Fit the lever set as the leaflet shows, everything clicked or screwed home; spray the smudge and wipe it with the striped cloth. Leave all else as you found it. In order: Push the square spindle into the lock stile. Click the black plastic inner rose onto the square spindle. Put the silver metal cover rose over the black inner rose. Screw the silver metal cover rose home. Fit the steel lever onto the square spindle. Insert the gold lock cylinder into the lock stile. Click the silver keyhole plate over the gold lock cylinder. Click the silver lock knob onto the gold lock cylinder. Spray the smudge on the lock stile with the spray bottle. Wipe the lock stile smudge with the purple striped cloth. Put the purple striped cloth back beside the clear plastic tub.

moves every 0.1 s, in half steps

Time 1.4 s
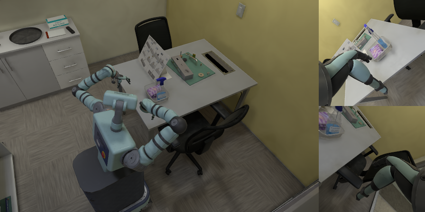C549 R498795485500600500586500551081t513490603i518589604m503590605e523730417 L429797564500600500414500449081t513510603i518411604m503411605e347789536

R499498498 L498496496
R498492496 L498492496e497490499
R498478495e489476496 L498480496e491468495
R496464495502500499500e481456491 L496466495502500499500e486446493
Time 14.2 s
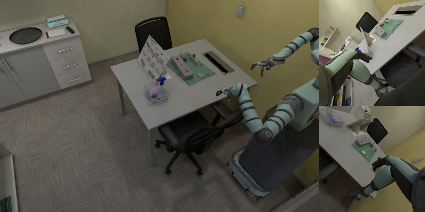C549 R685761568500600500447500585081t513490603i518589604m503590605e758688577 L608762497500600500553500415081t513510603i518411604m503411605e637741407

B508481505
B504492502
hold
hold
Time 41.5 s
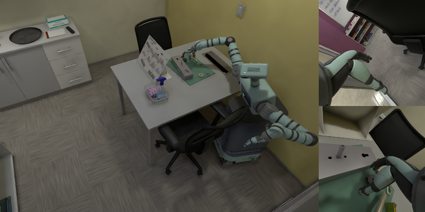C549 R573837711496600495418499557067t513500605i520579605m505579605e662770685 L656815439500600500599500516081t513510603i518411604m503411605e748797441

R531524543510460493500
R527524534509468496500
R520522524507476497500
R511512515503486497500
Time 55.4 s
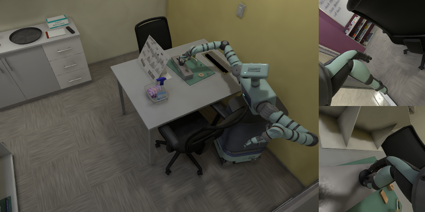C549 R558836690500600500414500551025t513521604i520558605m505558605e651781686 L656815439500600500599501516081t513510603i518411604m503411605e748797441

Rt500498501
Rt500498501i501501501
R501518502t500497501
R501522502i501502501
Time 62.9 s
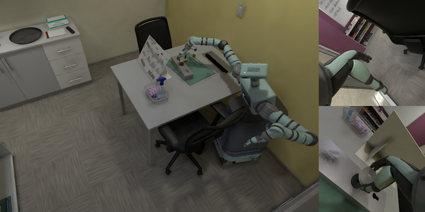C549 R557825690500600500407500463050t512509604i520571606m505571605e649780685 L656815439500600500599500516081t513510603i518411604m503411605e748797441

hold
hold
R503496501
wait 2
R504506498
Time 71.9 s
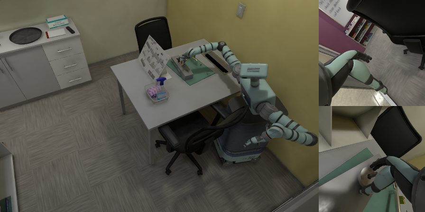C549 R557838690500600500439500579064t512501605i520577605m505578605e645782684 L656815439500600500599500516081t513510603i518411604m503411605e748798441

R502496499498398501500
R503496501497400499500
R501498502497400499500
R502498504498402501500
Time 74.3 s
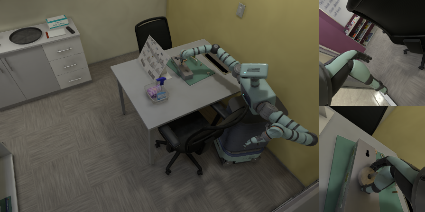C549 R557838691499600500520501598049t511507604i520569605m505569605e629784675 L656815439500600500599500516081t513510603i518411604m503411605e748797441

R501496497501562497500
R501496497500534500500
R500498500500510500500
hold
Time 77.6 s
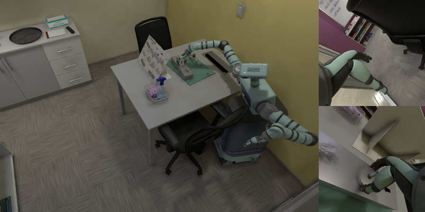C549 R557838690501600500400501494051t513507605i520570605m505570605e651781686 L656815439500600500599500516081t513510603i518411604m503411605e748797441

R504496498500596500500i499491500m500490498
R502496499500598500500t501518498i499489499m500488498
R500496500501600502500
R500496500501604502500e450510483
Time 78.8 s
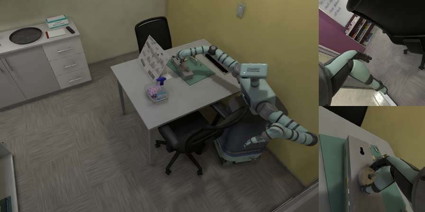C549 R557838691499600500540500592049t511507604i520569605m505569606e623784670 L656815439500600500599500516081t513510603i518411604m503411605e748798441

R501494497499504498500
hold
Rt504518498
Rt502508500i500496500m500495499
R501494497t500499500i500501500m501500500
Rm500501500
R501492497t500498500i500502500m500501500
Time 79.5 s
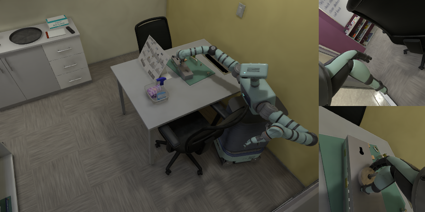C549 R557838691500600500541500591052t512506604i520570605m506571606e623784669 L656815439500600500599500516081t513510603i518411604m503411605e748798441

R501492497500484500500t500498500i500502500m500502500
R502494499500458500500t500497500i500503500m500503500
R503496501500430500500t501495500i500507500m500507500
R503498501498410501500t501497500i500506500
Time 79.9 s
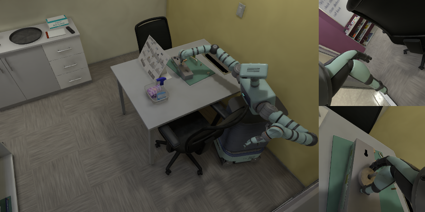C549 R557837690500600500519500598057t512504604i520573605m505574606e629783675 L656815439500600500599500516081t513510603i518411604m503411605e748798441

R504496500498400501500t501498500i500504500m500503499
R504496500500396500500
R503498501500396500500
R503498501498396501500
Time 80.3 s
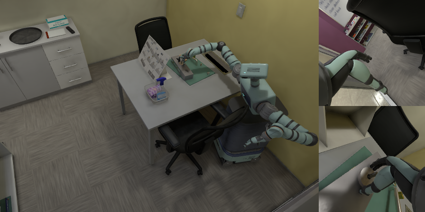C549 R557837690500600501437500578064t512501605i520578605m505578605e646782684 L656815439500600500599500516081t513510603i518411604m503411605e748798441

R502498499497398499500
R503498501497400499500
R502496504498400501500
R502496504498402501500
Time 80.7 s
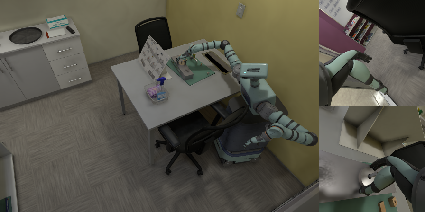C549 R558838690501600501401501511064t513501605i520578605m505578605e653780686 L656815439500600500599500516081t513510603i518411604m503411605e748797441

R501496502499410503500t500505500i500496500m500495500
R500494500497424503500t500510500i500490500m500489500
R500496500499446503500t500503500i500499500m500499500
R500498500500474500500t500508500i500497500m500497500
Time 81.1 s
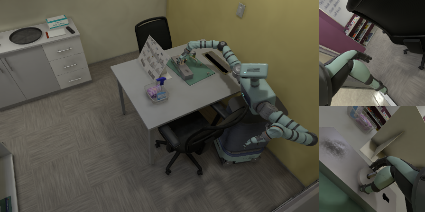C549 R557837690500600500410500456053t513506605i520572606m505571605e647783685 L656815439500600500599500516081t513510603i518411604m503411605e748797441

R502500499500492500500t500514499i499496500m500496499
Rt501519498i499492500m500492499
R502500499500512500500m500493499
R499500498500538500500t501519498i500491499m500491499
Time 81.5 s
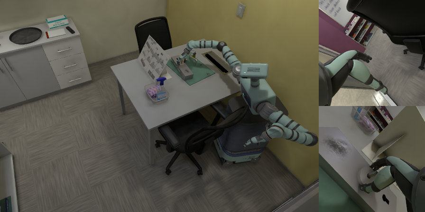C549 R558838691500600500410500456050t513508604i520571606m505571605e647783685 L656815439500600500599500516081t513510603i518411604m503411605e748797441

R502500499499564498500
R502500499499584498500
R501500497500596500500m500491499
R501500497501598502500
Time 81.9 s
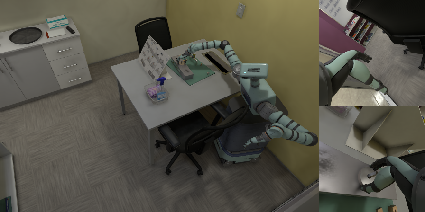C549 R558838690502600500400502504049t511509605i521570605m505570605e652780686 L656815439500600500599500516081t513510603i518411604m503411605e748797441

R500500500501600502500
R500500500501604502500t504519498i499492500
R499500498503606501500e442510478
R497500499503604501500
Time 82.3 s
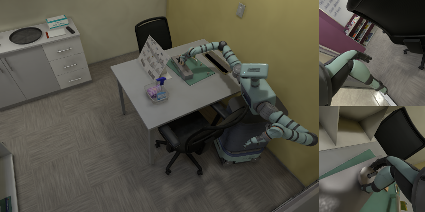C549 R558838690501600499440502580049t512509605i520571605m506570605e645782684 L656815439500600500599500516081t513510603i518411604m503411605e748797441

R498498501503604501500
R498500501503606501500e419510451
R498500501502600499500
R500500500502582499500t505519497
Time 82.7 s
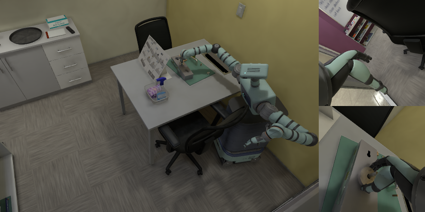C549 R558838690500600499504501600049t511508605i520570606m505570605e629784675 L656815439500600500599500516081t513510603i518411604m503411605e748798441

R500500500503562501500
R500498500503532501500
hold
R499500503
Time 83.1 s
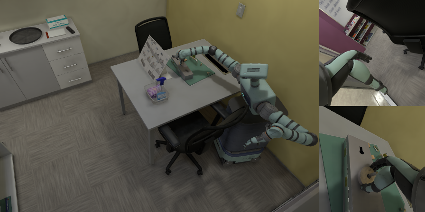C549 R558838690500600499540501592049t513509604i520571606m505571605e623785670 L656815439500600500599500516081t513510603i518411604m503411605e748798441

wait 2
Rt502512499i499494500m500493499
R501498502t500503500i500499500m500498500
R501496502t500499500i500501500m500501500
R501496502502498499500t500499500i500501500m500502500
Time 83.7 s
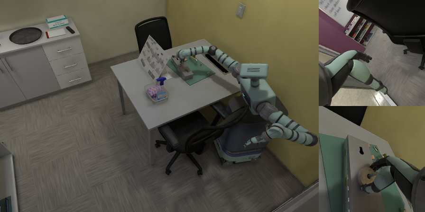C549 R557838690500600499540501592051t512508604i520572606m505571605e623785670 L656815439500600500599500516081t513510603i518411604m503411605e748798441

R501496502503476501500t501498500i500502500m500502500
R501496502501448502500t501498500i500503500m500503500
R503496501498422501500t501493500i500507500m500506500
R503496501498404501500t500494500i500505500m500505500
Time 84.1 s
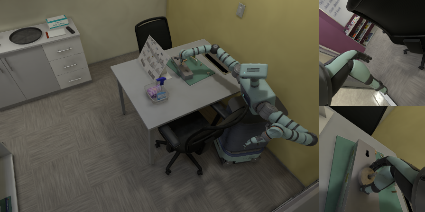C549 R557837690500600500513500599056t513505604i520574606m505574605e631784676 L656815439500600500599500516081t513510603i518411604m503411605e748798442

R503496501501398502500t500496500i500502500m500503500
R502496499500396500500
R502498499498396501500
R502498499498396501500
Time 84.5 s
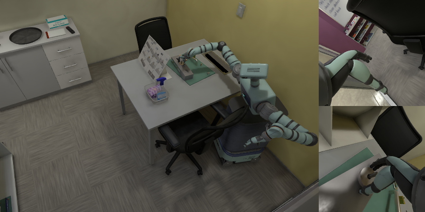C549 R557838690501600500432500573064t513501604i520578606m505578605e647782684 L656815439500600500599500516081t513510603i518411604m503411605e748798441

R503496501498398501500
R503496501498400501500
R501498502498402501500
R500496504496404502500t500503500m500499500
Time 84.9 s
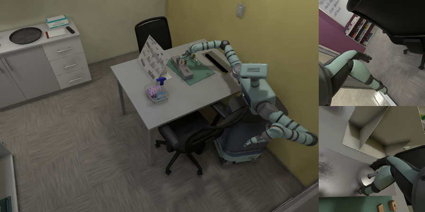C549 R558838690502600501400501504064t513501604i520577606m505578605e653781686 L656815439500600500599500516081t513510603i518411604m503411605e748798441

R499494503497414503500t500508500i500494500m500493500
R500496500499430503500t500511500i500490500m500489500
R502498499501458502500t500505500i500490500m500493500
R501498497500484500500t499500500i500497500m500495500
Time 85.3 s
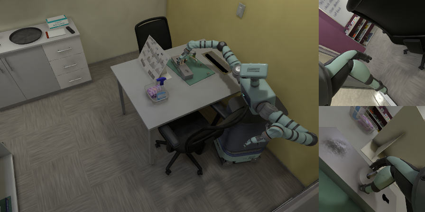C549 R557838691500600500411500454051t513507604i520571606m505570606e647783685 L656815439500600500599500516081t513510603i518411604m503411605e748798441

R502498499t499506500i500500499m500499500
R502500499500502500500t500514500i500497500m500496499
R502500499500522500500t501521498i499494499m500493498
R502498499500548500500i499493500
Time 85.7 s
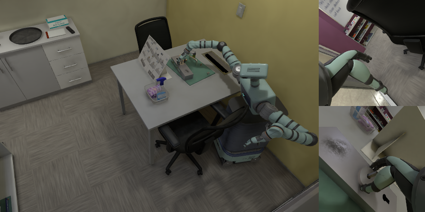C549 R557838690500600500409501459050t512508605i520571605m505570605e647783685 L656815439500600500599500516081t513510603i518411604m503411605e748798441

R502500499500572500500t502520497i499492499m500491498
R502500499500590500500
R501500497500596500500i499491499
R499500498501598502500t503518498
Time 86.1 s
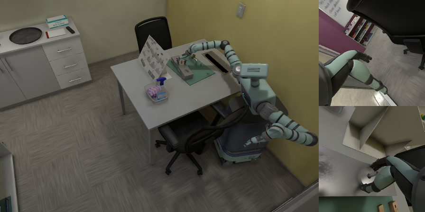C549 R558838690502600500402502521049t512509604i520571605m505570605e653780686 L656815439500600500599500516081t513510603i518411604m503411605e748797441

R500500500501602502500
R500498500501604502500e455506483
R500498500503604501500
R497498499503604501500
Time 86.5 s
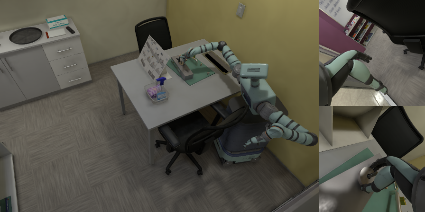C549 R558838690500600499446501584049t512508605i520570605m505570605e644782683 L656815439500600500599500516081t513510603i518411604m503411605e748797441

R500500500502604499500
R500500500502604499500
R500498500502594499500e420506446
R500498500502576499500
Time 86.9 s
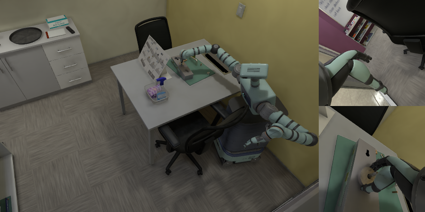C549 R558838690500600499519501598049t512508605i520570605m505570605e628784674 L656815439500600500599500516081t513510603i518411604m503411605e748797441

R500498500502548499500
R500498500502520499500t505519498
R500498500
hold
